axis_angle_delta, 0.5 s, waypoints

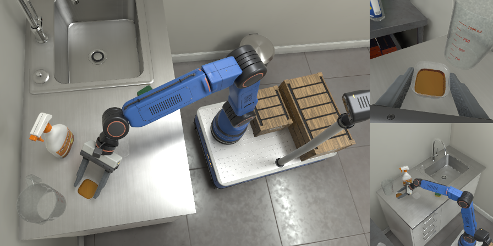R 1049 198 952, 56 57 -61, 71 -70 0, 70. Camera 849 400 2037, -18 -31 -93, -96 27 9

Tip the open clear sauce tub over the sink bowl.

position: -0.2 -1.0 3.6; rotation: 0.50 -0.83 -0.26 0.1; gripper: 6.8
